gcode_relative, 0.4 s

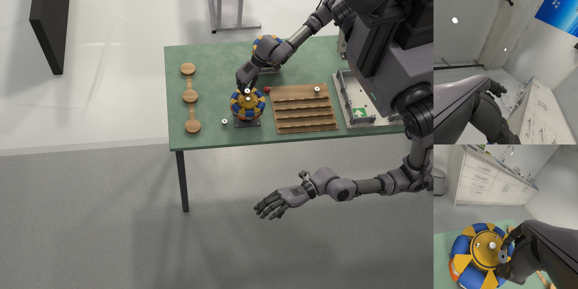R 311 -386 952, 0 1 -100, 96 27 0, 15, tips 15 25 124, 22 67 125, 5 43 74, -11 41 66, -27 38 59. L 484 216 1095, 72 25 -65, -69 13 -71, 96, tips 15 12 123, 26 -105 124, 5 -106 125, -16 -106 122, -40 -102 103. Base. Camera 877 718 2556, -19 -48 -86, -94 35 1

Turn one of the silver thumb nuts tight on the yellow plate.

T1 G91 G1 X0.0 Y0.0 Z0.0 A0.0 B0.0 C0.0 S0.0
T1 M100 (thumb) 2.9 25.2 -8.7
T1 M100 (index) -2.2 -24.0 -9.7
T1 M100 (middle) 0.0 -0.4 -2.3
T1 M100 (ring) 0.2 0.1 -2.5
T1 M100 (little) 0.4 0.1 -1.3
